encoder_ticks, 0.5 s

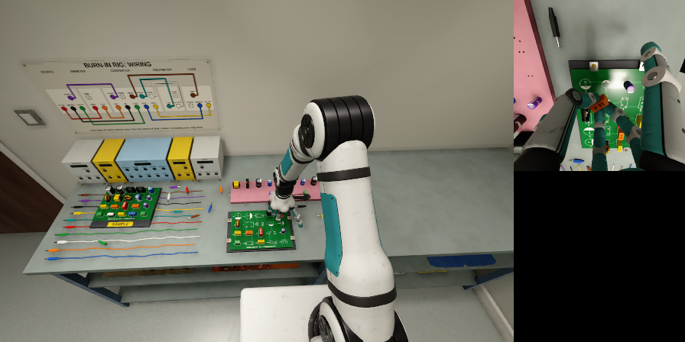R joints -8 42 115 0 23 -118, 515 63 74, 0 0 -100, -59 81 0, 10, tips 0 -13 146, 93 -30 144, 7 11 146, -7 11 146, -90 -29 145. Torso joints 828. Base. Camera 21 184 921, 66 -3 -75, -4 -100 0
1959,2521,3359,2048,2313,705,10,0,-13,146,93,-30,144,7,11,146,-7,11,146,-90,-29,145,828,0,0,2048

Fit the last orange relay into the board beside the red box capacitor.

1893,2504,3451,2048,2238,202,0,0,-2,139,91,-30,145,4,1,141,-4,2,141,-89,-29,145,828,0,0,2048
